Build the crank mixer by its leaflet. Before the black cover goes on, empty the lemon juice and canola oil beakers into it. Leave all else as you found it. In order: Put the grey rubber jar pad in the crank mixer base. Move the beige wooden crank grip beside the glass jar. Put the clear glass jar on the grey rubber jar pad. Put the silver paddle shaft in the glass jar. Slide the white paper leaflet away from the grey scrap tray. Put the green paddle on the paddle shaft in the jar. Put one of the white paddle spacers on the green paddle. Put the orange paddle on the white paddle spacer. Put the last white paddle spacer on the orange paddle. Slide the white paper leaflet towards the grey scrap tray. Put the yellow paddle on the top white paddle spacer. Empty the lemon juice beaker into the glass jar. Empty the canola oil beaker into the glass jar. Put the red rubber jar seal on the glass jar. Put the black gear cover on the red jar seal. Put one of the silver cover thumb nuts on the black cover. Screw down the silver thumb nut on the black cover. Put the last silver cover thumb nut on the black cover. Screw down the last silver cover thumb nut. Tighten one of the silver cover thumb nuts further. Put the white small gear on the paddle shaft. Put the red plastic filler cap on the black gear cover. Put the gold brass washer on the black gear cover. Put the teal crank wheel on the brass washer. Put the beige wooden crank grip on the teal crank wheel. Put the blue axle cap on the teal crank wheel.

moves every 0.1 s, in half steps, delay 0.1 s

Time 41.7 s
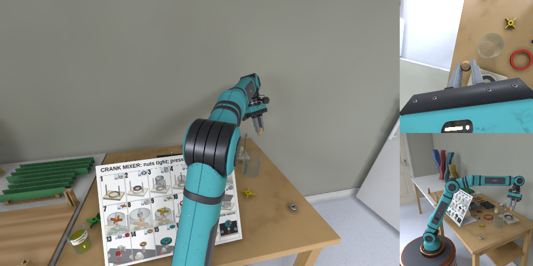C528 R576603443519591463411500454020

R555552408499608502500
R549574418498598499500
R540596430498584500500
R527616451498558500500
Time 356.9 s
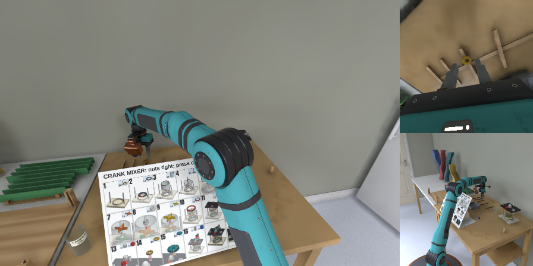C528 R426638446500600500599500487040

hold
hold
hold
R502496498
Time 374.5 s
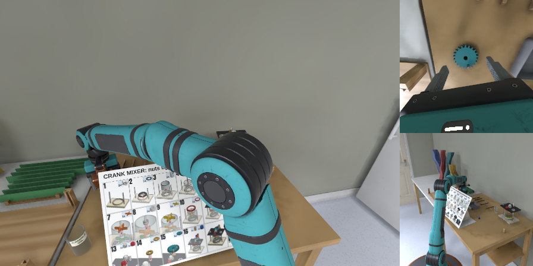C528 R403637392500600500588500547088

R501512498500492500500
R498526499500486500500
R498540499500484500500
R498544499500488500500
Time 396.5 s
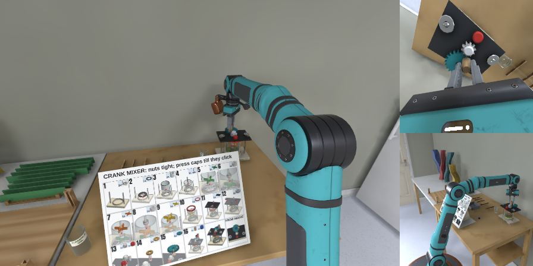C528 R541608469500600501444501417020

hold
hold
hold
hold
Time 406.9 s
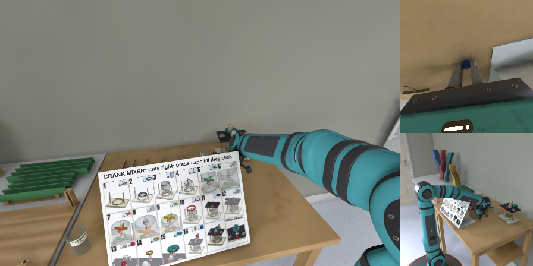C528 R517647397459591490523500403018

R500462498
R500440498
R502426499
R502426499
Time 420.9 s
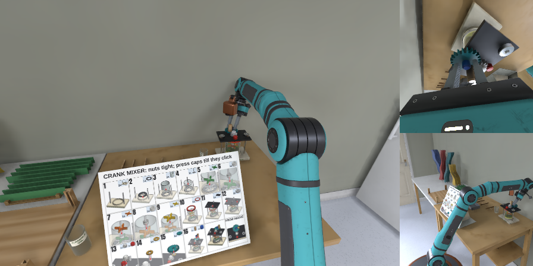C528 R543611474473591468576500435029

hold
hold
hold
hold
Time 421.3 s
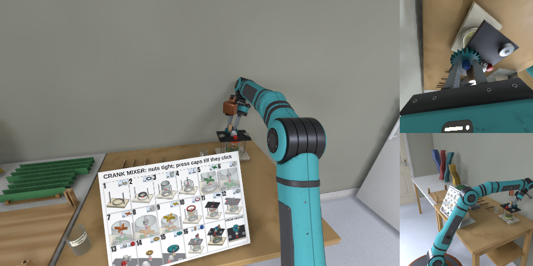C528 R543611474473591468576500435029

hold
hold
hold
hold
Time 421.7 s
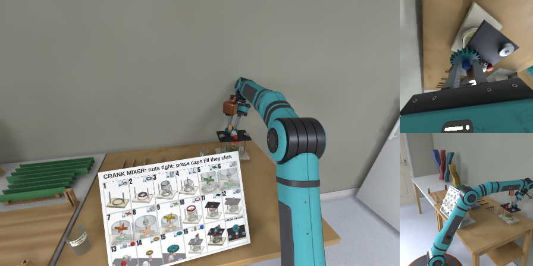C528 R543611474473591468576500435029

hold
hold
hold
hold
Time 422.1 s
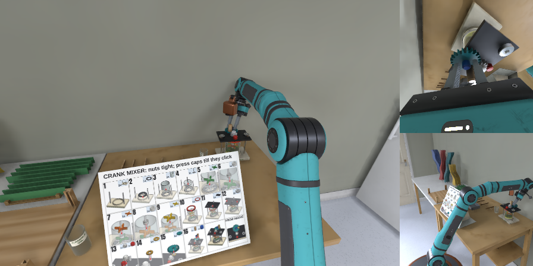C528 R543611474473591468576500435029

hold
hold
hold
hold
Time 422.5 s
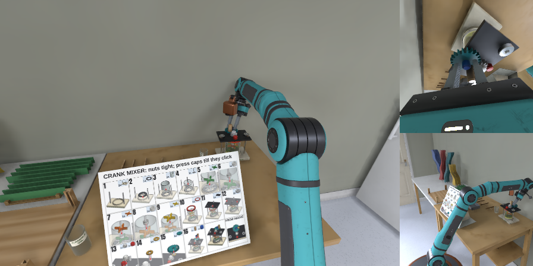C528 R543611474473591468576500435029

hold
hold
hold
hold
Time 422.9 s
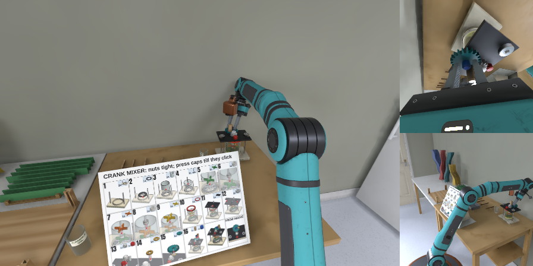C528 R543611474473591468576500435029

hold
hold
hold
hold
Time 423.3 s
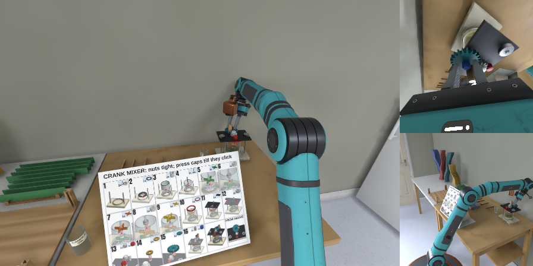C528 R543611474473591468576500435029

hold
R502478499
R502456499500500500540
R502428499500500500540
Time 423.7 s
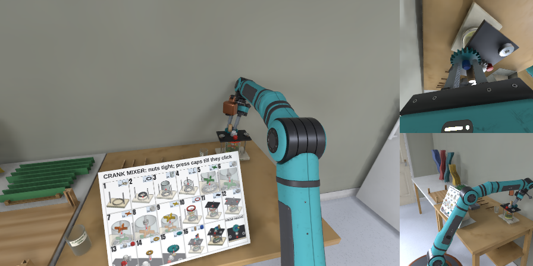C528 R543611474473591468576500435029

R500410497500500500540
R500410497500500500534
R500422497
R500448497
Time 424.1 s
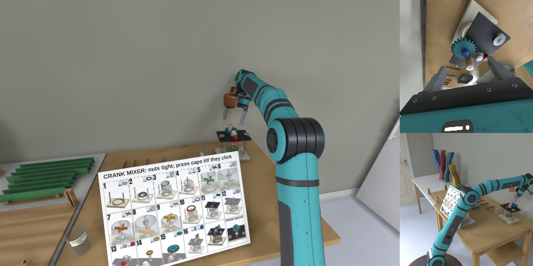C528 R543598475473591468576500435100

R500470497
hold
hold
hold
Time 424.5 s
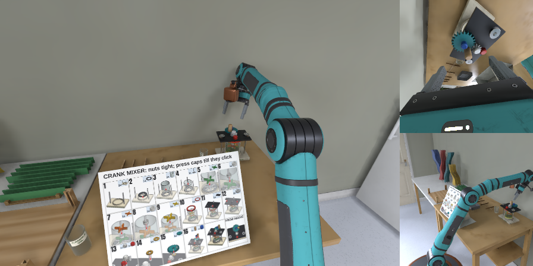C528 R543593475473591468576500435100

hold
hold
hold
hold
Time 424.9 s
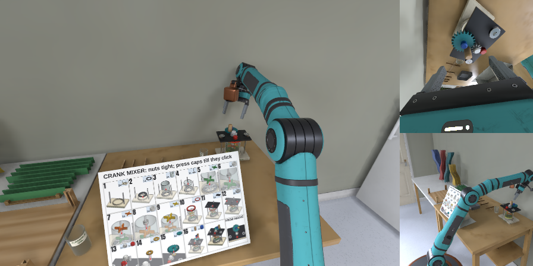C528 R543593474473591468576500435100

hold
hold
hold
hold
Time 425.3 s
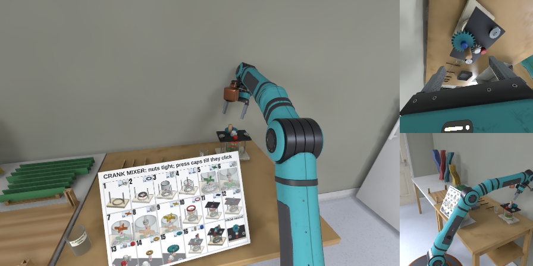C528 R543593474473591468576500435100

hold
hold
hold
hold
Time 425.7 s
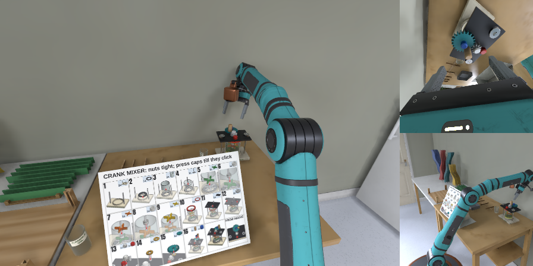C528 R543593474473591468576500435100

hold
hold
hold
hold
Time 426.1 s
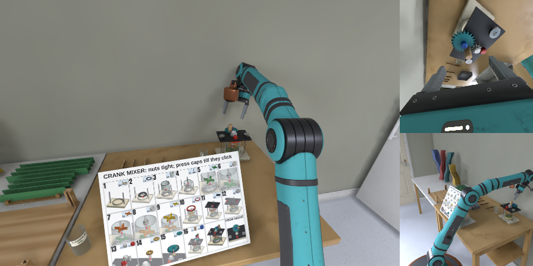C528 R543593474473591468576500435100

hold
hold
hold
hold
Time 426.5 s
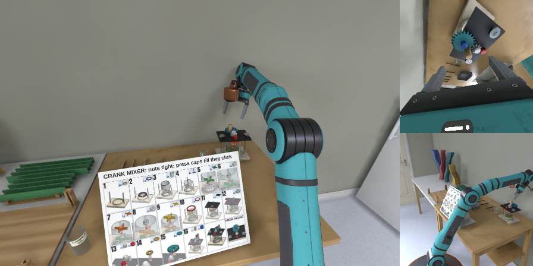C528 R543593474473591468576500435100

done
